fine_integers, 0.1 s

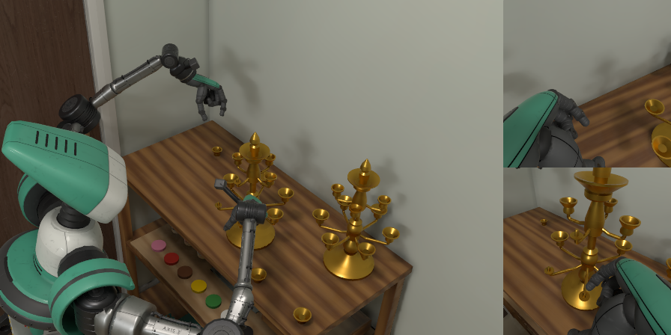R 502 -18 184, -26 44 -86, 84 54 2, 38, tips 15 10 125, 15 83 126, 6 44 74, -10 40 66, -21 39 60. L 585 328 296, -1 -41 -91, -98 -17 8, 29, tips 15 -16 124, 15 -77 125, 6 -44 74, -10 -40 66, -21 -39 59. Base. Camera -43 -1169 1336, 36 71 -61, 90 -43 4
50175,-1818,18419,-12686,-23364,-3716,3800,1485,1032,12458,1512,8284,12560,636,4379,7412,-968,4000,6603,-2092,3937,5979,58463,32768,29646,21459,-17772,3742,2901,1485,-1618,12423,1491,-7674,12484,644,-4364,7378,-963,-4013,6605,-2139,-3933,5947,0,0,0

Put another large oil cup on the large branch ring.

50434,-2634,18079,-13003,-23216,-3798,3834,1497,1001,12459,1514,8303,12560,637,4306,7356,-989,4043,6560,-2130,3926,5918,59200,33465,29203,21367,-17885,3836,2914,1494,-1685,12423,1495,-7679,12482,645,-4365,7388,-1041,-4060,6560,-2120,-3943,5946,5,-3,3
